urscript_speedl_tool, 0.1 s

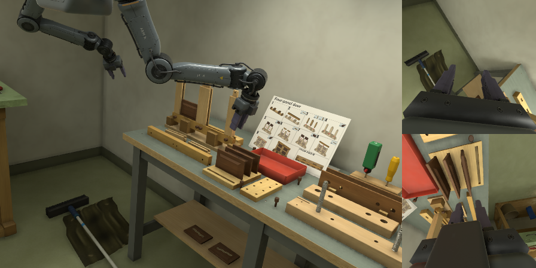R 192 421 1292, -20 96 20, -71 0 -70, 29. L -423 414 1954, 24 79 57, 96 -30 0, 58. Base. Camera 1452, 4 34 94, 99 -12 0

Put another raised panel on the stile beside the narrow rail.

speedl(in_tool([0.039, 0.003, 0.116, -0.02, 0.03, -0.04]), a=5) # right
rq_move(176) # right
speedl(in_tool([0.000, 0.000, 0.000, 0.00, 0.00, 0.00]), a=5) # left
rq_move(99) # left
set_base([0.000, 0.000, 0.00])
